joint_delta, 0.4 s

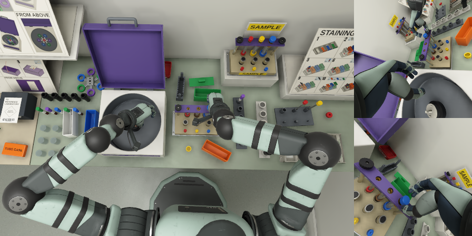R joints 132 13 61 111 61 5 5, 501 -41 164, 0 1 -100, 100 1 0, 32, tips 12 17 104, 20 62 105, 6 61 106, -8 34 55. L joints 151 62 51 127 52 -15 -58, 427 202 213, -1 -1 -100, -78 62 0, 36, tips 12 -15 104, 20 -63 106, 5 -64 106, -8 -34 55. Torso joints 667. Base. Camera 228 81 1036, 25 1 -97, 4 -100 0

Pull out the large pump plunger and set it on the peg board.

R484493490504492522508501t500500501i500500500m500500500r500500500 L500500500500500500500499t500500500i500500500m500500500r500500500
